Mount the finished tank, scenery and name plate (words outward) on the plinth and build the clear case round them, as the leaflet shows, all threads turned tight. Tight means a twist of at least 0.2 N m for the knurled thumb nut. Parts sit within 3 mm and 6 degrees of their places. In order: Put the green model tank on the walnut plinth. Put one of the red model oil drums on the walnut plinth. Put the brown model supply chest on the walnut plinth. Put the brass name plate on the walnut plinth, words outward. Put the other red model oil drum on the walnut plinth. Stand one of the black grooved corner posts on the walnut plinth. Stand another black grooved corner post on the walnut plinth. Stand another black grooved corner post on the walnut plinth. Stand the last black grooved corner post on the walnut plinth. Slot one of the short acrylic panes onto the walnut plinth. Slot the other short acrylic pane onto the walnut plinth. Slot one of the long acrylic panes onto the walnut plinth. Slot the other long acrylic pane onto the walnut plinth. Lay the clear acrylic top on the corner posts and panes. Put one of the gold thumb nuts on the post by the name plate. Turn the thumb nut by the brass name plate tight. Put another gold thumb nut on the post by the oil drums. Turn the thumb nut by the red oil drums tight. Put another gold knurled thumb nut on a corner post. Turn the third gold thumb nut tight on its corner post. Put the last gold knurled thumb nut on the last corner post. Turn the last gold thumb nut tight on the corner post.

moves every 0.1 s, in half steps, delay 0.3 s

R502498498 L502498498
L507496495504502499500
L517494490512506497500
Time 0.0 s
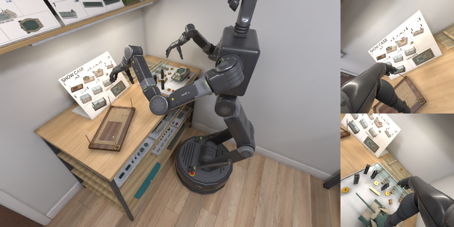C544 R506652556500600500404500528096t515488623i521606624m504606625r487607622l472604602e588652571 L429645461500600500596500473096t515512623i521394624m504394625r487393622l472396602e490637398

L532492480521510491500
L543488470529512488500
L551490453535514490500
L557494438537514491500
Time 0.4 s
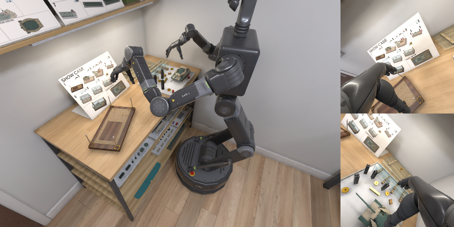C544 R506653556500600500404500528096t515488623i521606624m504606625r487607622l472604602e588652571 L431644461502600505595500470096t515512623i521394624m504394625r487393622l472396602e490638396

L563502422536512495500
L567510409534510498500
L570520402530508500500
L572526400524504501500
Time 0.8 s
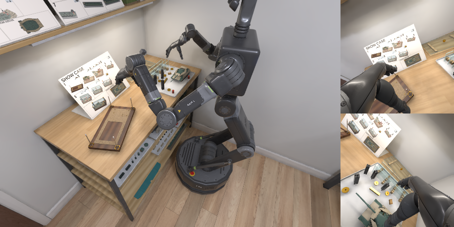C544 R507653556500600500404500528096t515488623i521606624m504606625r487607622l472604602e588652571 L442643452509596528592502461096t515512623i521394624m504394625r487393622l472396602e497645385

L573534406518502502500
L574540412512502502500e627530434
L578548418508502501500e633528449
L581552425506502499500e634522463
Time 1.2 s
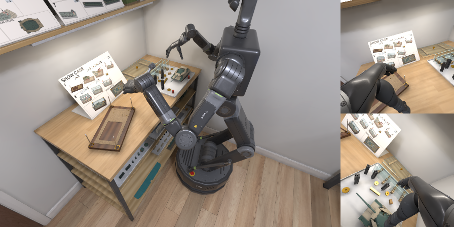C544 R507652555500600500404500527096t515488623i521606624m504606625r487607622l472604602e588652571 L457647432509588546590512459096t515512623i521394624m504394625r487393622l472396602e523656361

L584556433503502496500e634514475
L586558443501502494500e629508488
L588564451501502490500e627504498
L590570458502502486500e622500505
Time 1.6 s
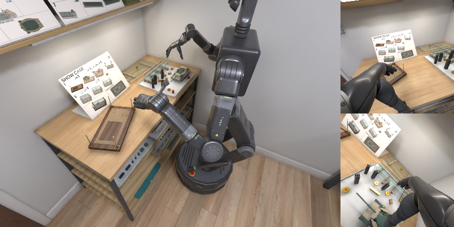C544 R507652555500600500404500528096t515488623i521606624m504606625r487607622l472604602e588652571 L474657416510586551590514459096t515512623i521394624m504394625r487393622l472396602e550661353

L591572466506502481500e612496512
L590576475507500477500e605490517
L588578481509498473500e598486522
L589580485510496468500e588482525
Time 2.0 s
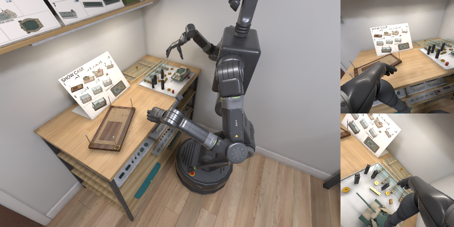C544 R507652555500600500404500528096t515488623i521606624m504606625r487607622l472604602e588652571 L490669409515584552590509458096t515512623i521394624m504394625r487393622l472396602e569661353

L587578489510494468500e582480528
L588578491510492466500e574480529
L578568494508492471500
L560552496505494477500
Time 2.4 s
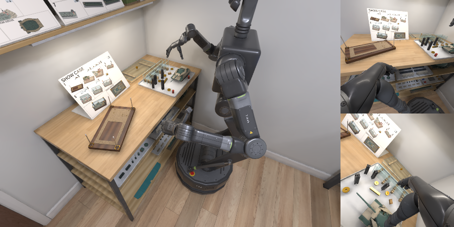C544 R507652555500600500404500528096t515488623i521606624m504606625r487607622l472604602e588652571 L509684405529576558592495460096t515512623i521394624m504394625r487393622l472396602e590659358

L536532497502496486500
L516514498
hold
hold
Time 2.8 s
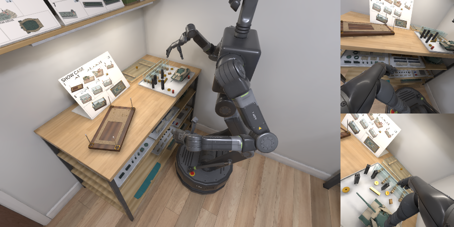C544 R507652556500600500404500528096t515488623i521606624m504606625r487607622l472604602e588652571 L524697404539566564591480465096t515512623i521394624m504394625r487393622l472396602e603655363

hold
hold
hold
L494498501
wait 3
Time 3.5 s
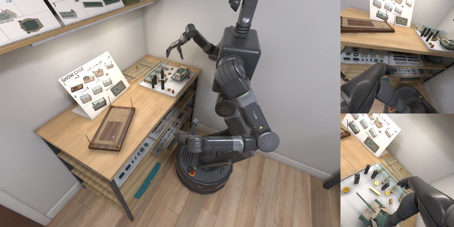C544 R507652555500600500404500528096t515488623i521606624m504606625r487607622l472604602e588652571 L525697404540566564591479465096t515512623i521394624m504394625r487393622l472396602e604654363

hold
R496500497500498500500
R493502491502490498500
R490504481501480494500
R486506470503470492500
R483506460505462489500
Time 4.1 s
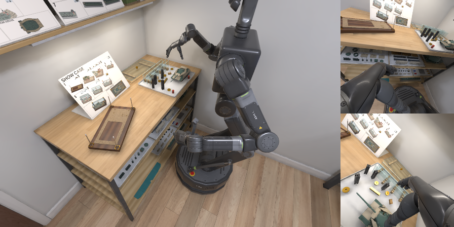C544 R507652555500600500404500526096t515488623i521606624m504606625r487607622l472604602e587652571 L524697404540566564591479465096t515512623i521394624m504394625r487393622l472396602e603655363

R480508452504452487500
R479508446504444487500e459480509
R480508440506434485500e455474512
R484508439508428485500e451470512
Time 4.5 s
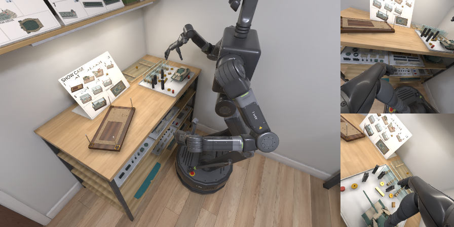C544 R505654550505600503400505508096t515488623i521606624m504606625r487607622l472604602e583651571 L524697404540566564591479465096t515512623i521394624m504394625r487393622l472396602e603655363

R486506439508422485500e447466511
R491506441506418485500e447460513
R493504442504414485500e445454513
R498504450504412485500e445448513
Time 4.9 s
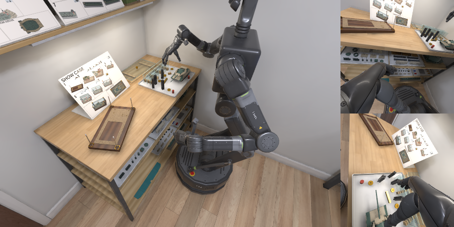C544 R502655539513598512408516465096t515488623i521606624m504606625r487607622l472604602e574646573 L524697404540566564591479465096t515512623i521394624m504394625r487393622l472396602e604655363

R499502458502412486500e449444512
R502500468500416486500e451436510
R503498475496418486500e455432510
R504496485494424487500e459428509
